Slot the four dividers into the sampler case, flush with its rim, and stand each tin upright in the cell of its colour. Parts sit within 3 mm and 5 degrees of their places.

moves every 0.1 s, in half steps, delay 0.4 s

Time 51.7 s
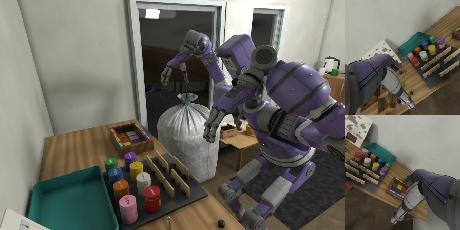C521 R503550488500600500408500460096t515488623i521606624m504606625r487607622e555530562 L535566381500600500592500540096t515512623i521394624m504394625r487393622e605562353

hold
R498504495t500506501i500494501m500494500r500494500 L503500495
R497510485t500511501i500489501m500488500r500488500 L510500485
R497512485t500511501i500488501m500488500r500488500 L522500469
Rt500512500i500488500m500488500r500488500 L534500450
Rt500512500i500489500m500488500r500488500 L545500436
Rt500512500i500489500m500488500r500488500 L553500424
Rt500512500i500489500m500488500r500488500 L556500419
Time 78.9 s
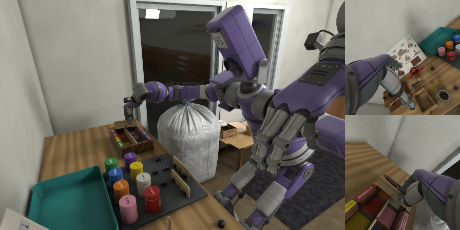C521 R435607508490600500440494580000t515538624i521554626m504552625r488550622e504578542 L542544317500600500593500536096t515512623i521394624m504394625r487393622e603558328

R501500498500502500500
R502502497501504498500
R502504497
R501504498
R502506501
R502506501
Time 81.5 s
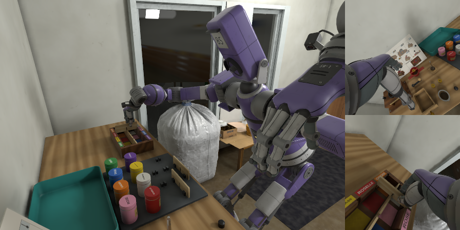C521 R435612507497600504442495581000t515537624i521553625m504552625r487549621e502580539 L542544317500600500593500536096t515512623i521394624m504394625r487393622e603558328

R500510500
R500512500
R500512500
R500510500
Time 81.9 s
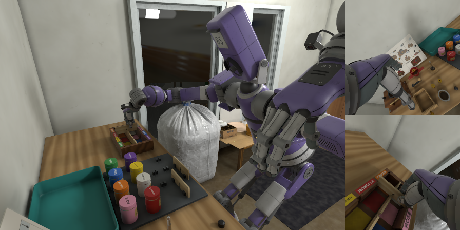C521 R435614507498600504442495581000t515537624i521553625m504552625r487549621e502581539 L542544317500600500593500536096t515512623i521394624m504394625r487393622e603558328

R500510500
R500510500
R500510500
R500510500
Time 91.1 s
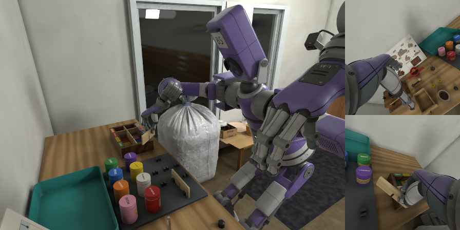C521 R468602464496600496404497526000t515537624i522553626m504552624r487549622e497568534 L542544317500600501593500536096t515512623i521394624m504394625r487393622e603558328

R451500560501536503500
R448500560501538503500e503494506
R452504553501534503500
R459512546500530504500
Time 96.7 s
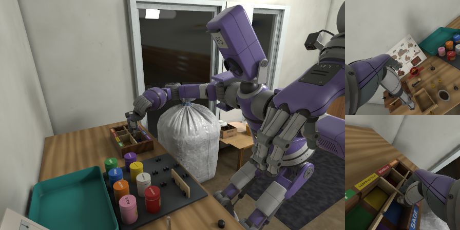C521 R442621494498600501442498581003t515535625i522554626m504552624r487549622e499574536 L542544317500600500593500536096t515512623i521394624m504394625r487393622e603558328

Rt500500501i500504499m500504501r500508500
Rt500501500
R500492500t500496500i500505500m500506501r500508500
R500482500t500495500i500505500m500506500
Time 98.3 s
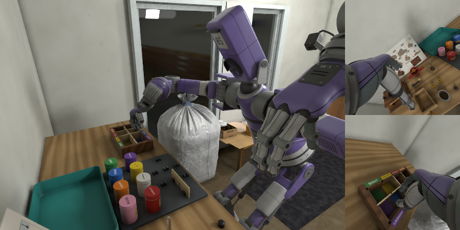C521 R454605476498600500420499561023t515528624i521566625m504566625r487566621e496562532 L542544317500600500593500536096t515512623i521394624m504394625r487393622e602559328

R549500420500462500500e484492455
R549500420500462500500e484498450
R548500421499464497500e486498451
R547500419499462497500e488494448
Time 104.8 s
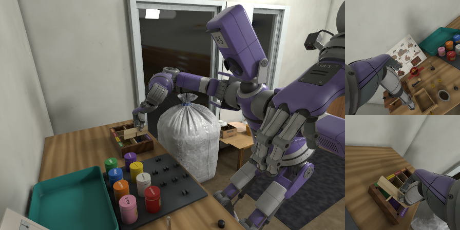C521 R454602473491600498430495571000t516539624i521555625m504553625r488551622e496550528 L542544317500600500593500536096t515512623i521394624m504394625r487393622e603558328

R501510498
hold
hold
hold
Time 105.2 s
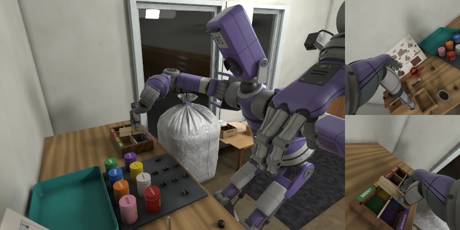C521 R449606480490600500440494580000t516539624i521555625m504553625r488551622e496553530 L542544317500600500593500536096t515512623i521394624m504394625r487393622e603558328

R500502500
R501506498
R503508499498502499500
R502508501
R502506501
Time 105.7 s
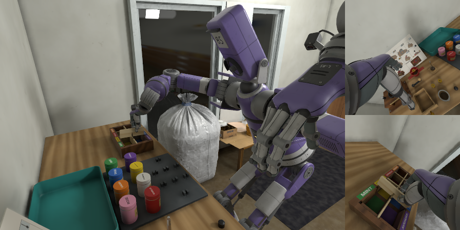C521 R449608480490600500440494580000t516539624i521555625m504553625r488551622e496553530 L542544317500600500593500536096t515512623i521394624m504394625r487393622e603558328

R502506501
R502506501
R502504501
R502502501
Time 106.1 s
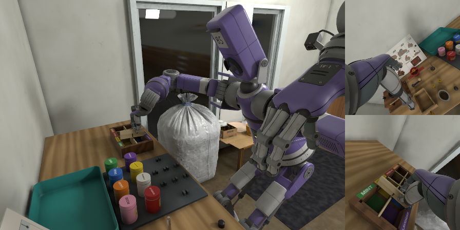C521 R449609480491600499441495580000t516539624i521555625m504553625r488551622e496554530 L542544317500600500593500536096t515512623i521394624m504394625r487393622e603558328

R502502501
hold
hold
hold
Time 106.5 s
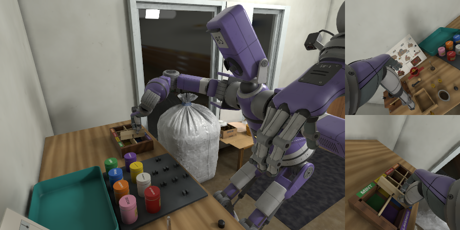C521 R450610480491600499441495580000t516539624i521555625m504553625r488551622e496554530 L542544317500600500593500536096t515512623i521394624m504394625r487393622e603558328

hold
R500500500501498498500
R498502499503498495500
R497504498505500491500
R497508498505500491500
R497508498504500493500
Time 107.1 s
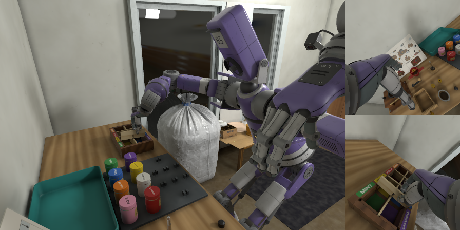C521 R450610480491600499440495580000t516539624i521555625m504553625r488551622e496555530 L542544317500600500593500536096t515512623i521394624m504394625r487393622e603558328

R498510499
R498510499501500498500
R500510500
R500510500
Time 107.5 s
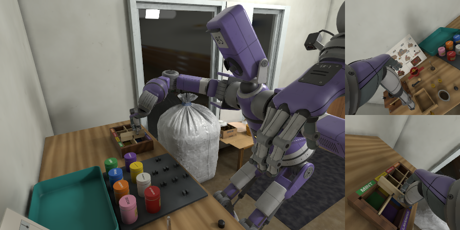C521 R449612480496600502440496580000t516539624i521555625m504553625r488551622e495555528 L542544317500600500593500536096t515512623i521394624m504394625r487393622e603558328

R500510500
R500510500e497500496
R500510500e500498500
R500510500
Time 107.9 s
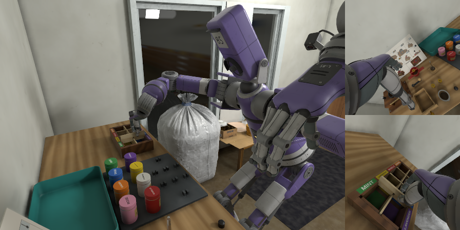C521 R449614480498600503440496580000t516539624i521555625m504553625r488550622e494556527 L542544317500600500593500536096t515512623i521394624m504394625r487393622e603558328

R500510500
R500512500
R500510500
R500510500
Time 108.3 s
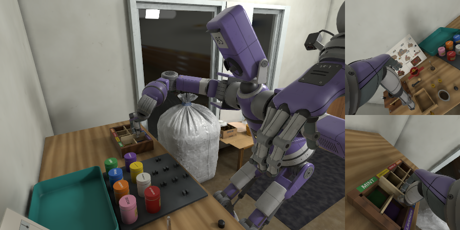C521 R449616480498600503440496580000t516539624i521555625m504553625r488550622e494556527 L542544317500600500593500536096t515512623i521394624m504394625r487393622e603558328

R500510500
R500510500
R500510500
R500510500
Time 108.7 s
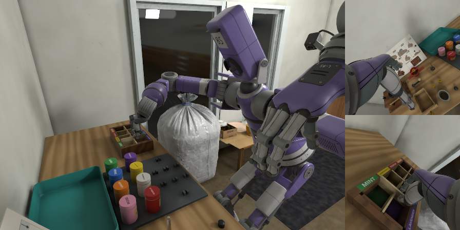C521 R449618480498600503440496580000t516539624i521555625m504553625r488550622e494557526 L542544317500600500593500536096t515512623i521394624m504394625r487393622e603558328

R500508500
hold
R500502500
hold
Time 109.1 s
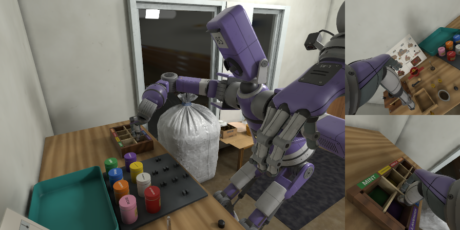C521 R449621480498600503440496580000t516539624i521555625m504553625r488550622e494558526 L542544317500600500593500536096t515512623i521394624m504394625r487393622e603558328

hold
Rt500507498i500496499m500499500r500499500
Rt499500500i500499500m500499500r500499500
Rt500499500i500501500m500501500r500501500
Rt500498500i500502500m500502500r500502500
Rt500498500i500502500m500503500r500503500
Rt500498500i500503500m500503500r500504500
Rt500497500i500504500m500505500r500509500
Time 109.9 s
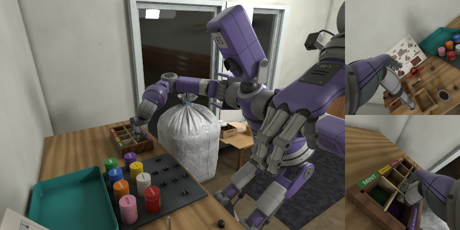C521 R449621480498600503440496580001t516538624i521556626m504553625r488551622e494558526 L542544317500600500593500536096t515512623i521394624m504394625r487393622e603558328

Rm500505500
hold
hold
R500492500t500495500i500504500m500504500r500504500
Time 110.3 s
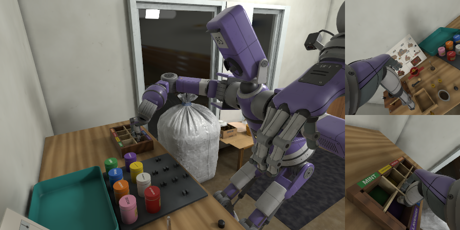C521 R449621480498600503440496580007t516535625i521558626m504557625r488554622e494559526 L542544317500600500593500536096t515512623i521394624m504394625r487393622e603558328

R500480500t499494500i500506500m500505500r500506500
R499458497t500496500i500504500m500504500r500504500
R501430494500496500500t500493500i500507500m500507500r500507500e507464504
R503426481500486500500t500488500i500511500m500511500r500511500
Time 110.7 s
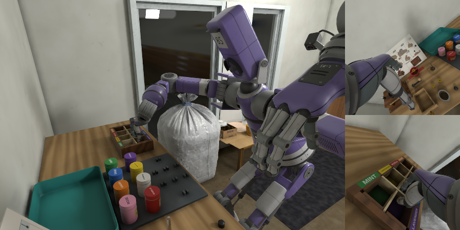C521 R449621480498600503440496580013t516533624i521561626m504561625r488561622e494558526 L542544317500600500593500536096t515512623i521394624m504394625r487393622e603558328

R510446462500474500500t500484500i500516500m500516500r500512500
R511474447500466500500t500483500i500516500m500517500r500514500
R511490442500462500500m500511500r500512500
R513498443498460499500
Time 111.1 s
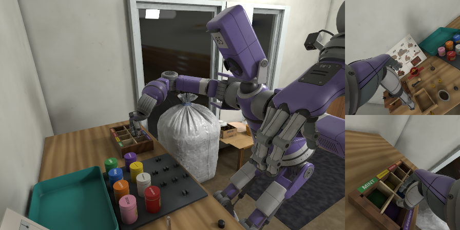C521 R449612479498600503439496579024t515528625i521567626m504566625r488567622e494554527 L542544317500600500593500536096t515512623i521394624m504394625r487393622e603558328

R514500442499460497500e496492486
R513500443500462500500e495492484
R512500445500464500500e495494484
R513502443498462499500
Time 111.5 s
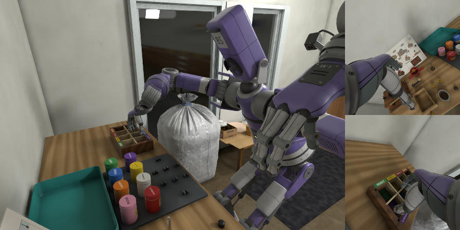C521 R451605469497600502422496563061t515509625i521585626m504585625r488584622e494551524 L542544317500600500593500536096t515512623i521394624m504394625r487393622e603558328

R513502443498462499500
R513500443498462499500
R511498442498462499500
R511500442500462500500
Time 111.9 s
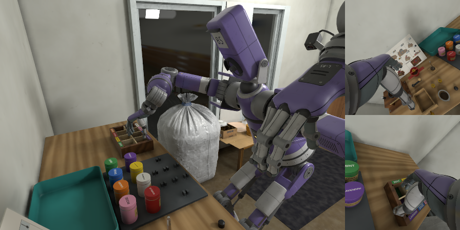C521 R455605457497600502407497537064t515507625i521586626m504586625r488587622e493549521 L542544317500600500593500536096t515512623i521394624m504394625r487393622e603558328

R513500443500462500500e496496479
R512500445498462499500e497494485
R512500445498462499500
R510500457500470500500
